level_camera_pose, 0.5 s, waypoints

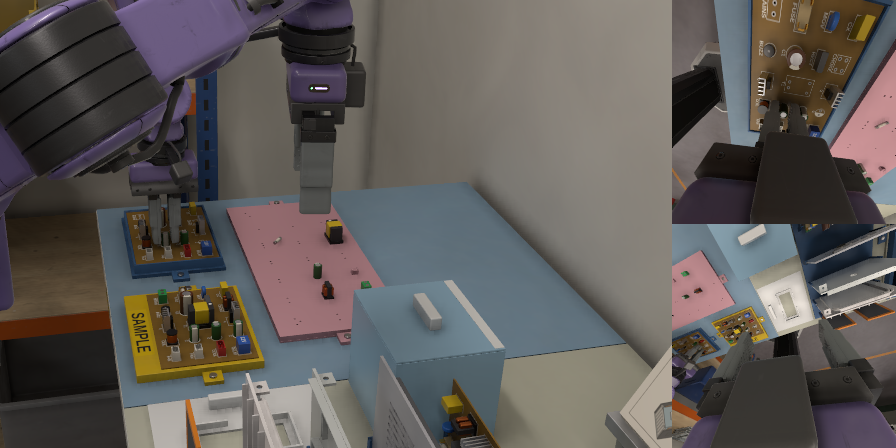R -8 369 861, 0 100 0, 9 0 -100, 94. L -226 646 1279, 0 100 0, 96 0 27, 15. Base. Camera 1484, 2 44 90, 100 -4 0
R498592465500600500509500400094 L443661570500600500596500527015 B500500500

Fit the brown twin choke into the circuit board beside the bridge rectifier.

L445656569500600500596500527015
